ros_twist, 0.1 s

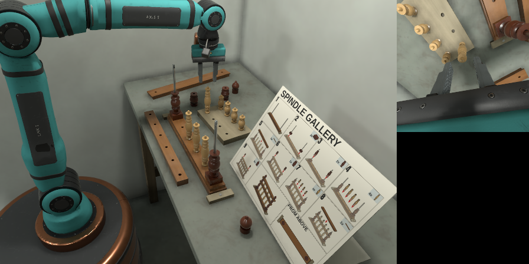R 637 128 174, -1 0 -100, -100 8 1, 39. Camera 413 -864 718, 15 78 -61, 98 -19 0

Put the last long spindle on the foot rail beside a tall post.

twist: {linear: {x: 0.001, y: 0.005, z: -0.003}, angular: {x: 0.00, y: 0.00, z: 0.00}}
gripper: {position: 0.039}
